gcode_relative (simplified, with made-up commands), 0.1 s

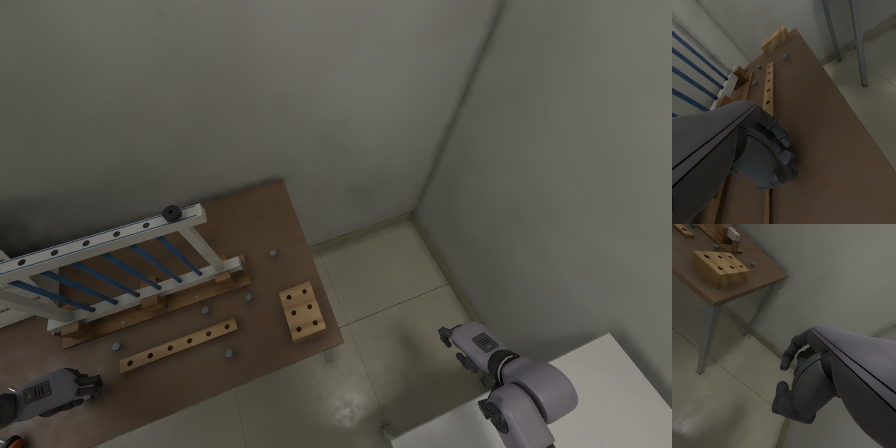R 288 -292 106, 0 0 -100, 94 35 0, 7, tips 16 31 108, 22 62 110, 5 44 74, -11 40 66, -27 38 59. L 290 595 21, 0 0 -100, -50 87 0, 24, tips 15 -27 124, 22 -66 125, 5 -66 125, -11 -40 66, -27 -38 59. Base. Head -6 60. Camera 226 -7 854, 50 -6 -87, -11 -99 0

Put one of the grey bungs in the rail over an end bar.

T2 G91 G1 X0.0 Y0.0 Z0.0 A0.0 B0.0 C0.0 S22.9
T2 M100 (thumb) 0.3 -1.1 0.0
T2 M100 (index) 0.0 2.0 0.0
T2 M100 (middle) 0.0 1.5 0.0
